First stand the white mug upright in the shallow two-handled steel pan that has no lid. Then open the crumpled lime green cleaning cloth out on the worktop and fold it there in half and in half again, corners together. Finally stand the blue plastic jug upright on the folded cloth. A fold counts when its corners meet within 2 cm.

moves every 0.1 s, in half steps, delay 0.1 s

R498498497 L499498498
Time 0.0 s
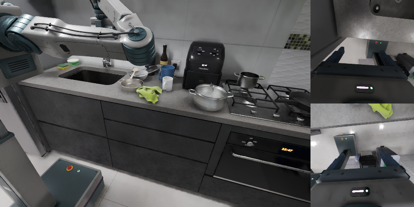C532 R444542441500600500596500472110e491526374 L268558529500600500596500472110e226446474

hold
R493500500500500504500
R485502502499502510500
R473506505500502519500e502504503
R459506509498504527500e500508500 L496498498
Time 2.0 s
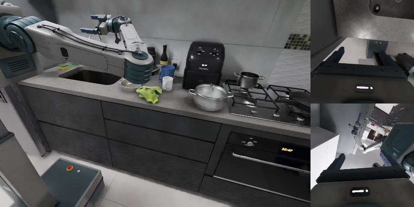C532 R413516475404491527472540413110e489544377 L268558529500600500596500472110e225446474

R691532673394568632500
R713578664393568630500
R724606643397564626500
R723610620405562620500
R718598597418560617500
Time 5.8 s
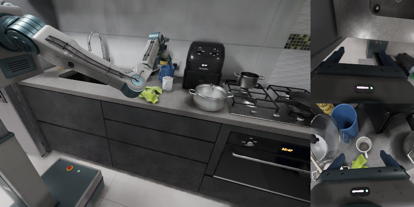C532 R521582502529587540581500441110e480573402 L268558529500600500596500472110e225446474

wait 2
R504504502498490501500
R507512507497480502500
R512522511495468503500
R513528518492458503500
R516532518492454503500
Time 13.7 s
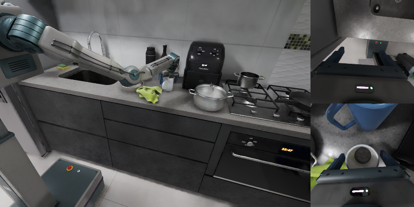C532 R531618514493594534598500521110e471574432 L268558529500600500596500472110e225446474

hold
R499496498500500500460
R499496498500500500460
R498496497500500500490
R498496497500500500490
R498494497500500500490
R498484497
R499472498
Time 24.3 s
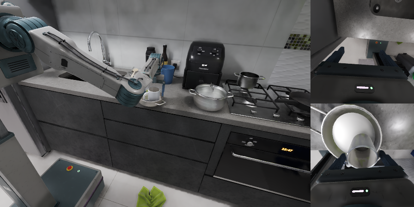C532 R504615458497598483598500481105e480571381 L268558529500600500596500472110e225446474

hold
hold
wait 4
R496496498
hold
hold
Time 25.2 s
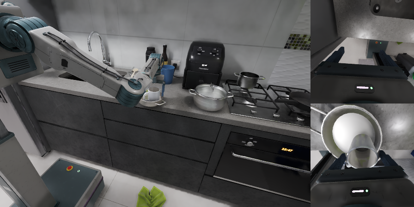C532 R504615458497598483598500481105e480571381 L268558529500600500596500472110e226445474

R498498497
hold
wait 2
R498474497
R496450498
R499426498
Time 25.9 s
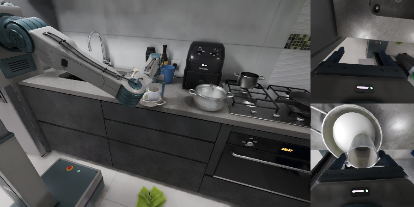C532 R504612458497598483598500481105e481570381 L268558529500600500596500472110e226445474

R496418500502502499492
R486426511506508499500
R475442528514516496479
R463466542520524495500
R456484554526532493488
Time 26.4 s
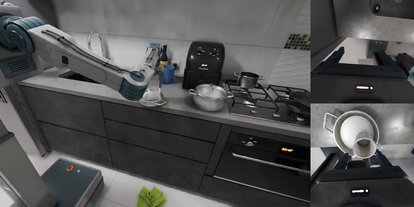C532 R502601460497599487597500476084e484563381 L268558529500600500596500472110e226445474

R450498560528536492500
R449502562529538489487
R449504562529536486500
R450504564528536485488
R449504562528536485500
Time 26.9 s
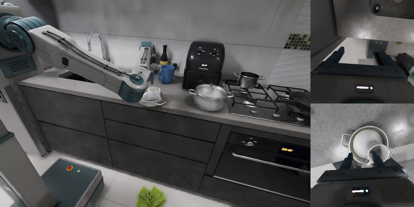C532 R493600472504600506589499453049e482567382 L268558529500600500596500472110e226445474

R449504562527538483487
R451502561526538481500
R453506560525536480491
R457518555523534481500
R461536548520530483500
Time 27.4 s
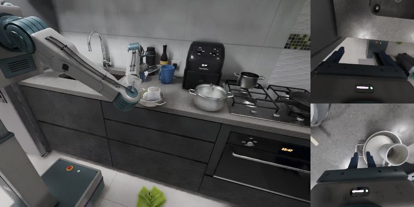C532 R483603486521595521572499431025e471586392 L268558529500600500596500472110e226445474

R473550533513522487500
R485558517
R493544504
R497526499502502499500
hold
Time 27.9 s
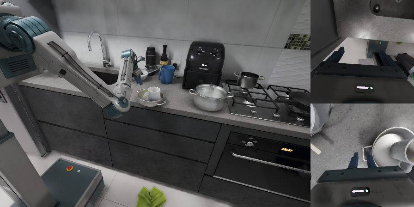C532 R479611490528593524565500424025e461597395 L268559529500600500596500472110e226445474

hold
hold
hold
R499514498
R499530498
R501546497
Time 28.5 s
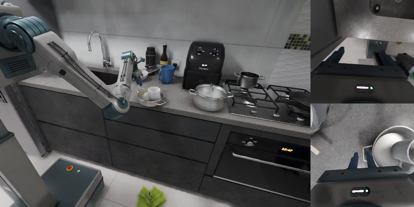C532 R479613490529593524565500424025e460598395 L268559529500600500596500472110e226445474

R501552497
R501554497
R501550497
R499536498
hold
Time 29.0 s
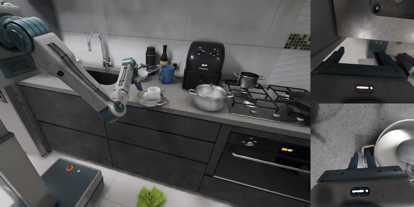C532 R480624490528593524565500424025e456602392 L268558529500600500596500472110e226445474

hold
R499500498500500500475
hold
hold
R499496498
hold
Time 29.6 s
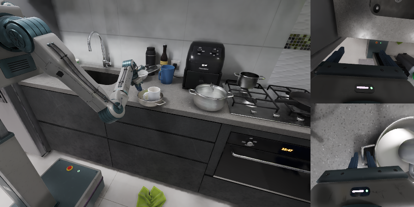C532 R480625490528593524565500424019e455603392 L268558529500600500596500472110e226445474

hold
hold
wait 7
R481494512500498500500
R462494526500494500500
R444494542502490499500
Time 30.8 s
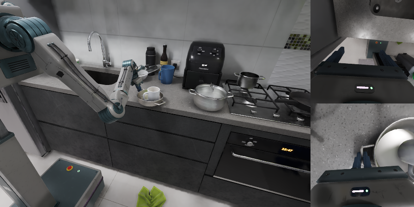C532 R479625491528593524566500425008e454603392 L268558529500600500596500472110e226445474

R435494550502488499500
R431494555502486499500
R431494555500486500500
R431496555500486500500
R431496552500486500500
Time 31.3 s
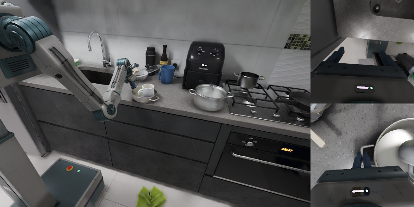C532 R467625501526593527572500431008e441612404 L268559530500600500596500472110e226445474

R430496553500486500500
R430496553500486500500
R429496556502486499500
R431496555502486499500
R431496555500486500500
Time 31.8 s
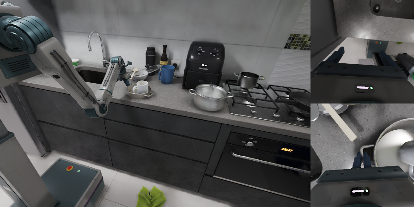C532 R453625512524593529578500438008e425617417 L268558529500600500596500472110e226445474

R431496555501484502500
R431498555501484502500
R431498555501484502500
R435498550500486500500
R442498543500488500500
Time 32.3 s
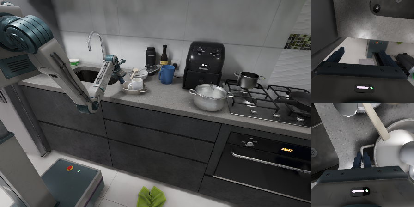C532 R439625524520593531584500446008e407618430 L268558529500600500596500472110e226445474

R460498530 L499498498
hold
hold
hold
hold
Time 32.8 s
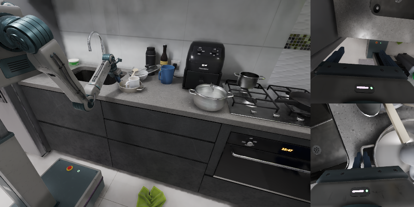C532 R434625528519593532586500449008e401618434 L268559529500600500596500472110e225446474

hold
hold
R502500499
R503500498
hold
R503502498
hold
hold
R503502498500498500516
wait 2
R503502498500500500500
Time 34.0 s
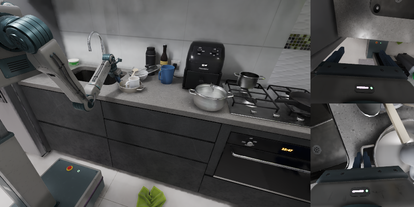C532 R434625528519593532586500449008e402617434 L268559529500600500596500472110e226445474

hold
hold
hold
hold
hold
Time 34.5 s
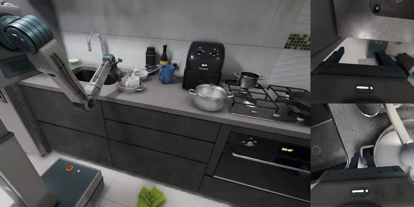C532 R434626528519593532586500449024e402618434 L268559530500600500596500472110e226446474

hold
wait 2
R499486494
R493464485
R489442479
R486426471502498499500
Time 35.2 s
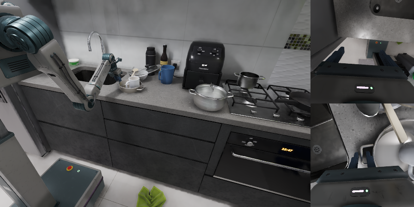C532 R433622526519593532586500449024e401617434 L268559530500600500596500472110e225446474

R484422458509494499504
R485424441519486500500
R486434424528478499508
R487444411535472499500
R489452399536468501511 L502492496
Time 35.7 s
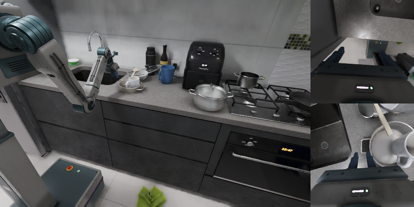C532 R430609517517589543590504456031e403619430 L268559530500600500596500472110e225446474

R490458386533466503500 L502488499504500500500
R496472373519464507500 L503476505508500497500
R504490363499468510500 L504464510512500497500
R513508358480472513500 L504448514517500497500
R519522361467476511500 L503432517522500493500
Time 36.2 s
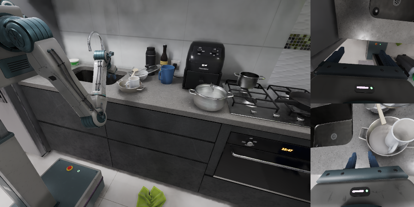C532 R430603494503582557597512478036e429618397 L268555531501600504596500472110e224445472

R525530366459478509500 L503418520526500493500
R529532369455480507500 L503406520530500491500
R532536369454482505500 L500396519534500490500
R539542370454482502500 L500386514536500489500
R549556375458482500500 L497378511539500490500
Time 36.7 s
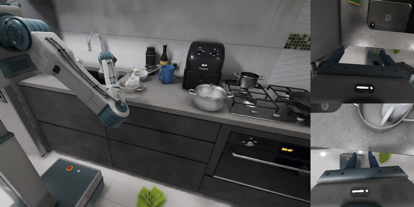C532 R435610468492594533599512489036e464591371 L269538535506597522596500472110e219443459

R560570385465482496500 L496372505540500489500
R568586401472484494500 L494370501542500488500
R573596421482486490500 L492368495542500488500
R576604436488488489500 L489370490542500488500
R579610446493490488500 L489372486540500489500
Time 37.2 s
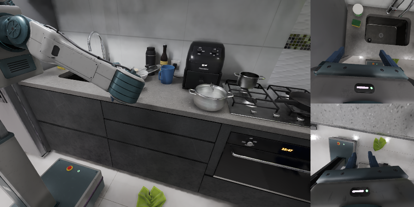C532 R448628447493599511600507498036e481553358 L268511536514585550596500473110e208445436

R579614453498490489500 L489378479540500489500
R578618459499490491500 L488382472538500488500
R574620463502488492500 L488392470536500489500
R569624471503488493500 L485402469531500490500
R565626476507488496500 L486416471528500492500
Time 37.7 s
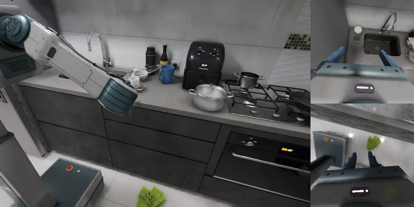C532 R462649440498599510600502505036e476560352 L266490532519570569596500473110e202451423

R564628481508490497500 L488428472524500492500
R563628484509490499500 L491444478520500495500
R563628487509490499500 L492460484514500496500
R563628487509488499500 L495474489
R561628488509488499500 L497486495504500500500
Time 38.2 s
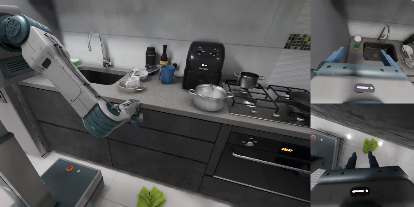C532 R475674437498599515599501512036e461580348 L264478527522559578596500473110e198457414

R556616488509490499500
R546598490507492500500
R532570492506494499500
hold
R508516497502498499500
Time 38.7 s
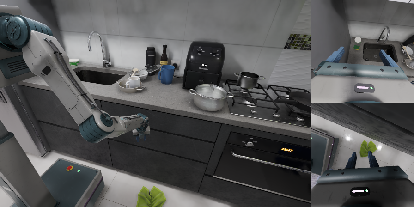C532 R485695435496598520598500519036e451595355 L264477527522558579596500473110e197458413

hold
hold
hold
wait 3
R498496501 L497496495
hold
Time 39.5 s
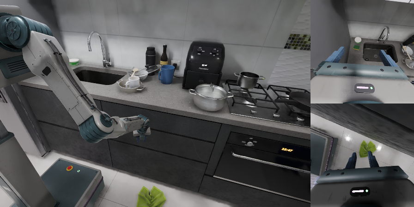C532 R486696435496598520598500519036e451596355 L264477527522558579596500473110e197458413

hold
R500496500
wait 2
R500500500 L497500499
R500504500e500506500 L497504499e498510501
R499512498e500514500 L497512499e498516501
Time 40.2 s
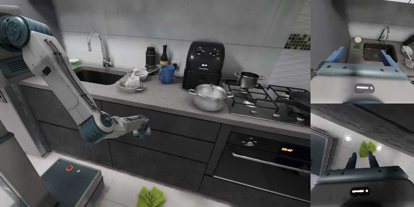C532 R486696435496598520598500519036e451596355 L264477526522558579596500473110e197458412

R499522498e500524500 L499522498e500526500
R499532498e502534499 L499530498e500534500
R500540500e500544500 L499540498e500544500
R500550500e500552500 L499550498e498552501
R500558500e497558502 L499558498e495560503
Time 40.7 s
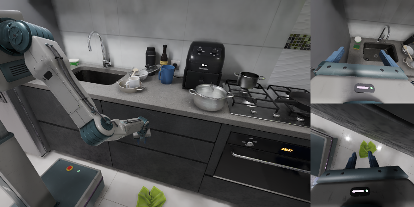C532 R486702435496598520598500519036e451602356 L264483526522558579596500472110e197465413

R499564498e495562503 L499564498e492566505
R499562498e495562503 L499562498e493564504
R499558498e498558501 L499558498e497560502
R499556498e498558501 L499558498e497560502
R500554500e500556500 L499554498e500558500
